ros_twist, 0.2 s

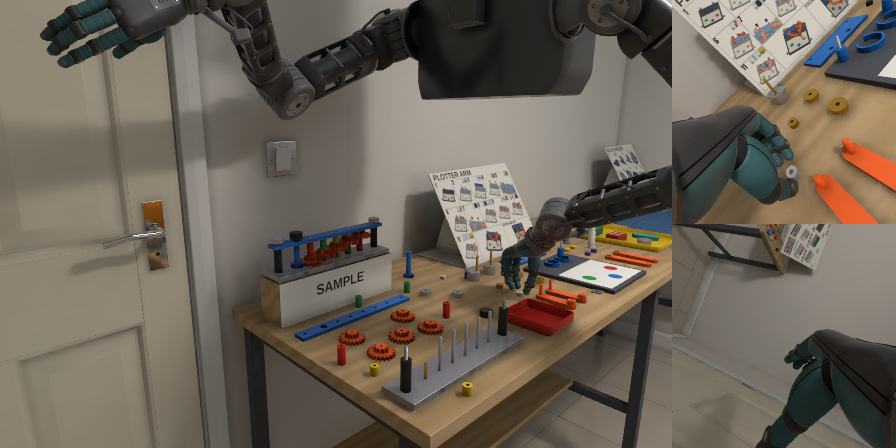R 745 -135 534, 53 -72 -44, 75 64 -15, 96, tips 15 -12 123, 21 106 124, 4 106 125, -13 107 122. L -118 34 25, 0 0 -100, 33 94 0, 23, tips 15 -28 124, 24 -66 126, 6 -66 125, -10 -40 66. Base. Camera 923 579 451, -62 -75 -23, -77 64 -2

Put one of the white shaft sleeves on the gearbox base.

right_twist: {linear: {x: 0.000, y: 0.000, z: 0.000}, angular: {x: 0.00, y: 0.00, z: 0.00}}
right_gripper: {position: 0.096}
right_thumb: {thumb_x: 0.000, thumb_y: 0.000, thumb_z: 0.000}
right_index: {index_x: 0.000, index_y: 0.000, index_z: 0.000}
right_middle: {middle_x: 0.000, middle_y: 0.000, middle_z: 0.000}
right_ring: {ring_x: 0.000, ring_y: 0.000, ring_z: 0.000}
left_twist: {linear: {x: 0.001, y: 0.000, z: -0.030}, angular: {x: 0.00, y: 0.00, z: 0.00}}
left_gripper: {position: 0.023}
left_thumb: {thumb_x: 0.000, thumb_y: 0.000, thumb_z: 0.000}
left_index: {index_x: 0.000, index_y: 0.000, index_z: 0.000}
left_middle: {middle_x: 0.000, middle_y: 0.000, middle_z: 0.000}
left_ring: {ring_x: 0.000, ring_y: 0.000, ring_z: 0.000}
cmd_vel: {linear: {x: 0.000, y: 0.000}, angular: {z: 0.00}}
